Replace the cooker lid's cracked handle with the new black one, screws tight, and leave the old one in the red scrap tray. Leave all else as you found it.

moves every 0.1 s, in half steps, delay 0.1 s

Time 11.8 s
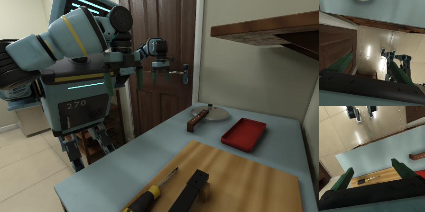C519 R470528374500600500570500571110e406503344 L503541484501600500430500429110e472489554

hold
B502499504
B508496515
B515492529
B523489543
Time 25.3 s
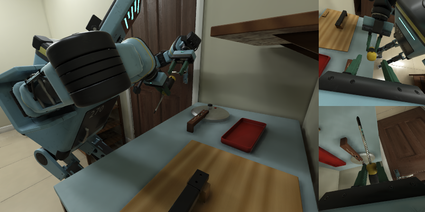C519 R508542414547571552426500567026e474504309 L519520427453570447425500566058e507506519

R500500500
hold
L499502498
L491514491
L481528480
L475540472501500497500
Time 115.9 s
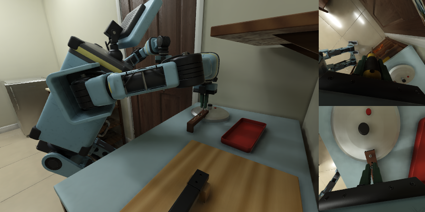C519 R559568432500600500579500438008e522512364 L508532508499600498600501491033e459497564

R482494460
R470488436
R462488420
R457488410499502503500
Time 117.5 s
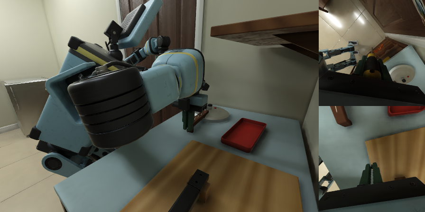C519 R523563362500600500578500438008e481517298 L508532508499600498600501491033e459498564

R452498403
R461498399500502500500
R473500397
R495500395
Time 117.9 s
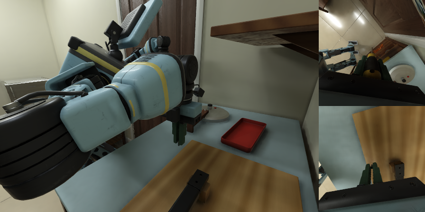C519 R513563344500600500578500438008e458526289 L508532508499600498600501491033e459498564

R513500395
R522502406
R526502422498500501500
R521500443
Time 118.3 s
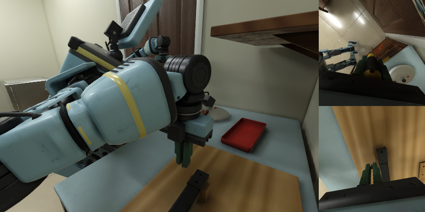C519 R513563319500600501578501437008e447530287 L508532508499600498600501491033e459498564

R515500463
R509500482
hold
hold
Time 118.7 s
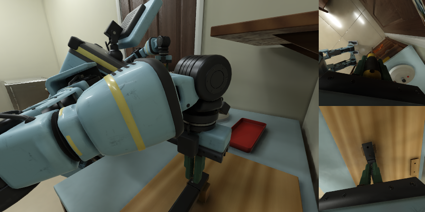C519 R516563310499600501578501437008e447529287 L508532508499600498600501491033e459497564

hold
R509506513
R517512525499500498500
R518512527
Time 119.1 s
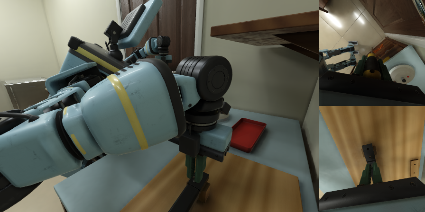C519 R518564312499600500578501437008e448529287 L508532508499600498600501491033e459497564

R513512521
R505512511
R502512504
R500508500
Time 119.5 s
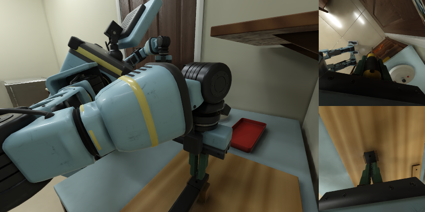C519 R520566316500600500578500437008e451528288 L508532508499600498600501491033e459497564

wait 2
R500500500
R500504500
R500510500
R500512500500498500500
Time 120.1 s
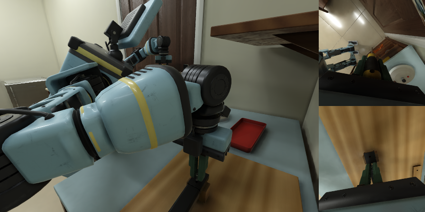C519 R520568316500600500578500437008e450528287 L508532508499600498600501491033e459497564

R500510500
R500510500
R500510500
hold
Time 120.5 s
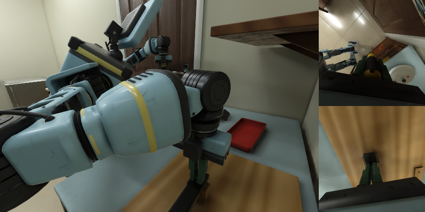C519 R520570316500600500578500438008e450528287 L508532508499600498600501491033e459497564

R500502500
hold
hold
R500500500500500500515
R500500500500500500512
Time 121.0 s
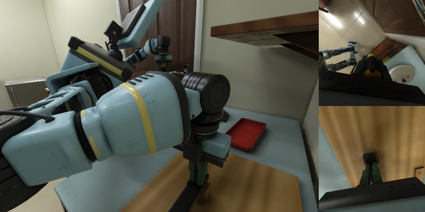C519 R520571316500600500578500438008e450529287 L508532508499600498600501491033e459497564

hold
hold
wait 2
R500490500
R499472503
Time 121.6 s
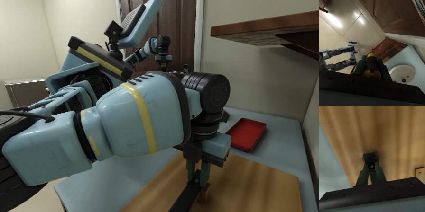C519 R520571316500600500578500438020e450529287 L508532508499600498600501491033e459497564

R488466521
R469476549
R459488574
R462494590
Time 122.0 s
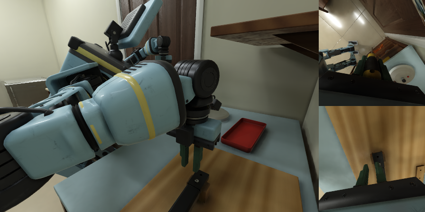C519 R516565323500600500578499438020e450528287 L508532508499600498600501491033e459497564

R482496598
R507500599
R529500597
R541500596e599466533 Le502500499
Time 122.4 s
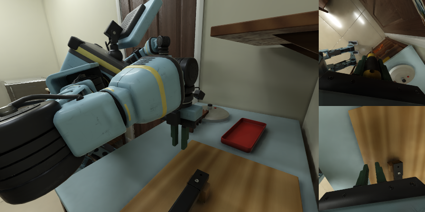C519 R514564344500600499578499438020e460525289 L508532508499600498600501491033e459497564

R547502595e599462542
R549500594
R548502592
R548500592
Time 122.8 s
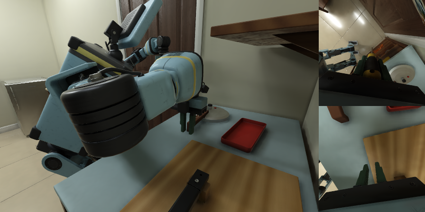C519 R524564364500600499578500438020e482518298 L508532508499600498600501491033e459498564

R548500592502498499500
R548500592e574482572
R548502592e567480576
R548502592
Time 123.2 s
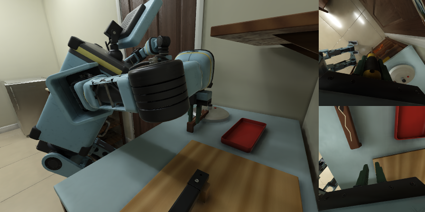C519 R535564385500600500579500439020e500514314 L508532508499600498600501491033e459498564

R548502592
R548502592
R548504592
R548504592
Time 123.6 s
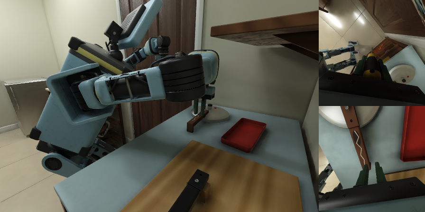C519 R546565405500600500579500439020e513512333 L508532508499600498600501491033e459498564

R548506592
R548506592e526502597
R547506584e518498594
R541508573
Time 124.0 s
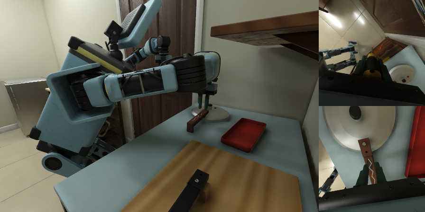C519 R556566425500600500579500438020e521513354 L508532508499600498600501491033e459498564

R530506556
R521502538
R514502520
R506502508
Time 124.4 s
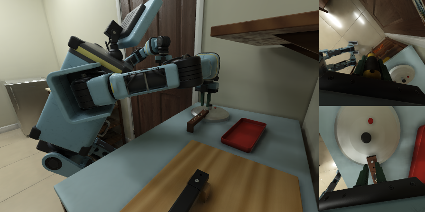C519 R562567436500600500579500438020e523513370 L508532508499600498600501491033e459497564

hold
hold
R501512497
R501524497
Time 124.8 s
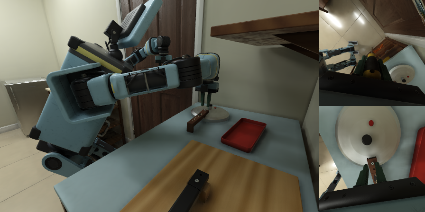C519 R563567437500600500579500439020e523514371 L508532508499600498600501491033e459497564

R501524497
R502516499
R500514500
R500514500
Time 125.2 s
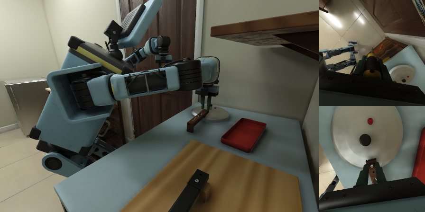C519 R563572436500600500579500439020e523516371 L508532508499600498600501491033e459497564

hold
hold
hold
R500500500500500500480
hold
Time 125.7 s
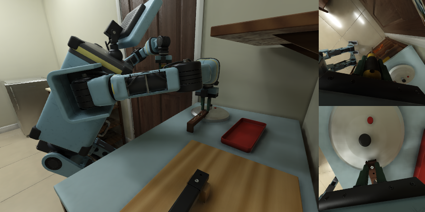C519 R563574436500600500579500439020e523517371 L508532508499600498600501491033e459497564

hold
hold
hold
hold
R498488501
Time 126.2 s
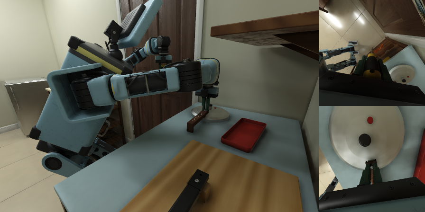C519 R563574436500600500579500439008e523517371 L508532508499600498600501491033e459497564

R498476501
R498472501
R498474501
R500484500
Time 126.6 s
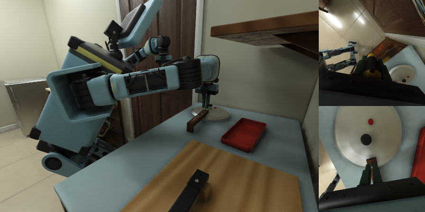C519 R563569436500600500579500439008e523515371 L508532508499600498600501491033e459497564

hold
hold
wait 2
R491498482
R482494464
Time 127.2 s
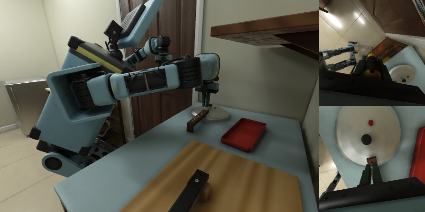C519 R563568436500600500579500439008e523514371 L508532508499600498600501491033e459497564

R472492445
R461492430
R454490418501500502500
R453488411
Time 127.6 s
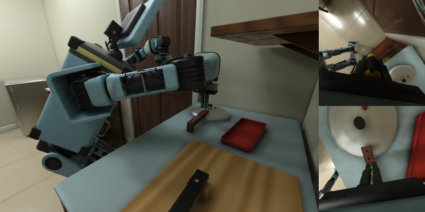C519 R557566425501600500579499438008e522513357 L508532508499600498600501491033e459498564

R453490410e470492408
R451494411e462494407
R451496411e458500411
R451496411e452504412
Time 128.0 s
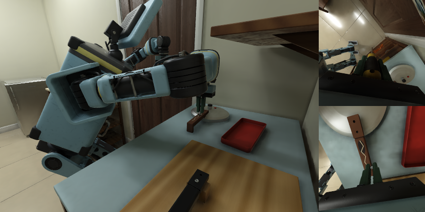C519 R546564406501600501579500439008e515511336 L508532508499600498600501491033e459497564

R450500409499502503500e446508415
R451498411e441510418
R451500411e433510420
R451500411
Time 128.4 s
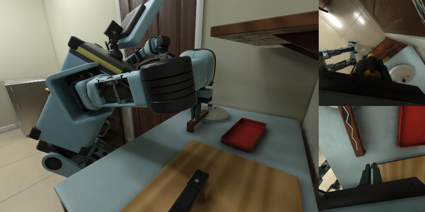C519 R536564387500600501578500438008e503513317 L508532508499600498600501491033e459497564

R451498411
R451496411
R451500411
R453500410
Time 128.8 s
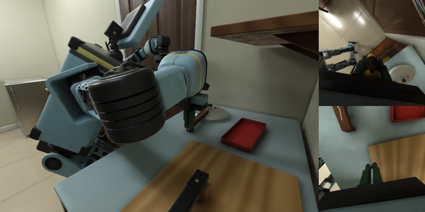C519 R525564367500600501578501438008e486517301 L508532508499600498600501491033e459498564

R453498410
R454498409
R467500407
R481500404
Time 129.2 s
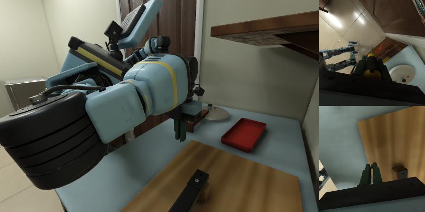C519 R514564347500600501578501438008e464524290 L508532508499600498600501491033e459498564

R502500401
R519502403
R528502417
R529500432
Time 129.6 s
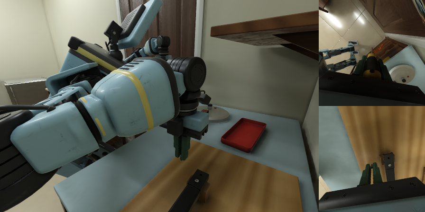C519 R513564326499600501578501438008e450528287 L508532508499600498600501491033e459498564

R522500451
R515500468
hold
R503500496
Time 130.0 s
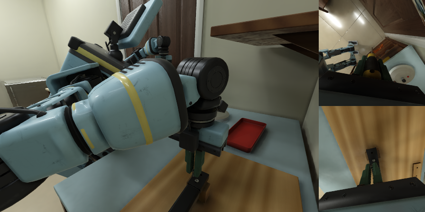C519 R518564315499600501578501438008e449528287 L508532508499600498600501491033e459498564

hold
hold
R510502511
R520504521
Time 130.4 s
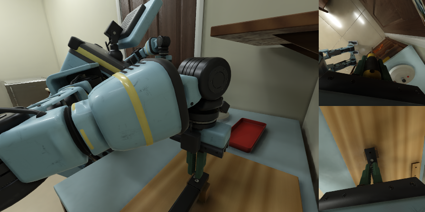C519 R519564314500600501578501438008e449528287 L508532508499600498600501491033e459498564

R522504527499502498500
R521506525
R515506517
R512508510
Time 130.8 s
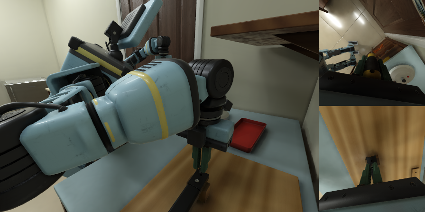C519 R523565320500600500578500437008e455527288 L508532508499600498600501491033e459498564

R506510504
R501510502
hold
hold
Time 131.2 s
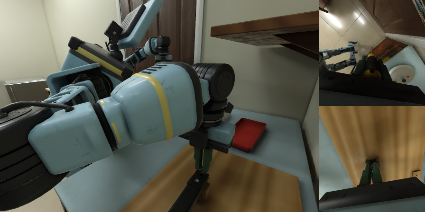C519 R524567321500600500578500437008e456527288 L508532508499600498600501491033e459498564

hold
R500504500
R499508498498498501500
R499512498
R500512500
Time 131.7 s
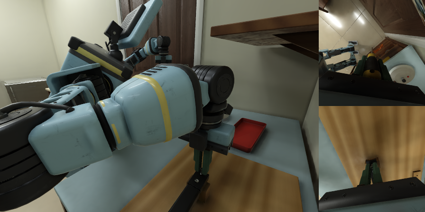C519 R524568320500600499578500438008e456527288 L508532508499600498600501491033e459498564

R500510500
R499510498
R499510498
hold
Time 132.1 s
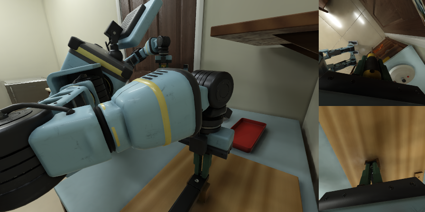C519 R524571320500600499578500438008e456527288 L508532508499600498600501491033e459498564

hold
R500500500500500500515
R500500500500500500512
hold
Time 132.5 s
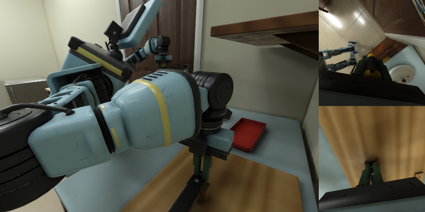C519 R524571320500600499578500438017e455527288 L508532508499600498600501491033e459498564

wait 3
R500498500
R500492500
R500484500
R500476500
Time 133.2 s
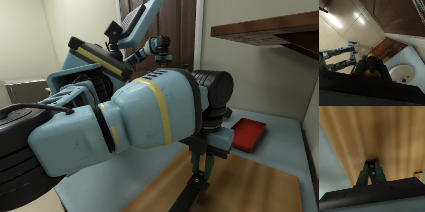C519 R524570320500600499578500438020e455527288 L508532508499600498600501491033e459498564

R500474500
R500482500
hold
hold
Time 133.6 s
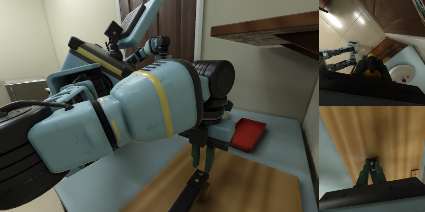C519 R524566320500600499578500438020e456526288 L508532508499600498600501491033e459498564

hold
R481498525500500500534
R462496553
R449494572504500498500
R450494583505500497500
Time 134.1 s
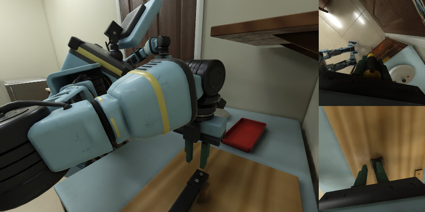C519 R520565326500600499578499438034e455526288 L508532508499600498600501491033e459498564

R476496590505500497500
R509498598507498496500
R532500600507498496500
R540500598507500496500e589480530 Le500500500
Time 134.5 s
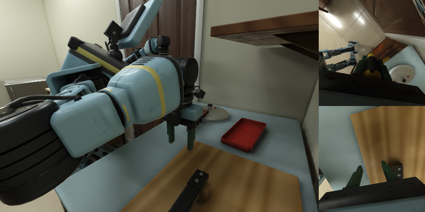C519 R515564345503600503579500438054e461525290 L508532508499600498600501491033e459498564

R542498597509500496500
R544498597508500494500
R544500597506500495500
R544500597506500495500
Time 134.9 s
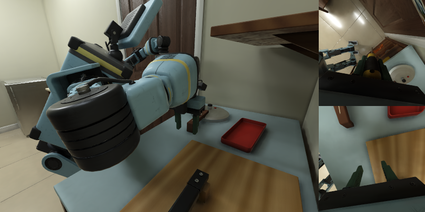C519 R524564366506599508579500438054e481521298 L508532508499600498600501491033e459498564

R544500597508500494500
R542500597508500494500e571488561
R542500597508500494500e566488565
R545500594506498495500e561490568
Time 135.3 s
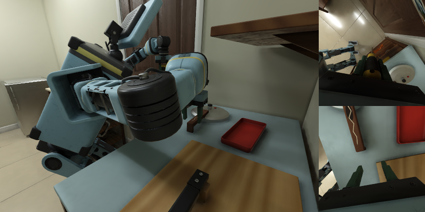C519 R534564388510599513579500438054e498519311 L508532508499600498600501491033e459498564

R545504594506498495500e555496571
R546506591508500494500e549498572
R543510581506500495500
R536510567504500496500
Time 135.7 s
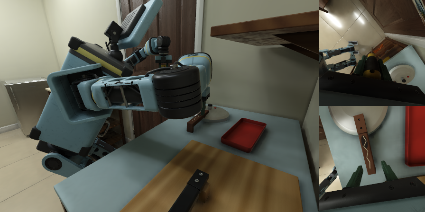C519 R544565408513598518579500439054e511518327 L508532508499600498600501491033e459498564

R526508547505500497500
R517504530504500498500
R510500515
R503500505
